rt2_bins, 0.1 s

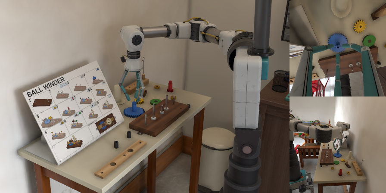R 525 -264 80, 0 0 -100, -90 -43 0, 34, tips 0 -23 200, 21 12 200, -20 12 200. Base. Camera 63 1324 869, 23 -88 -43, -97 -25 1

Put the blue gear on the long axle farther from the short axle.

0 128 128 128 128 128 128 206 128 128 128 128 128 128 128 128 128 128 128 128
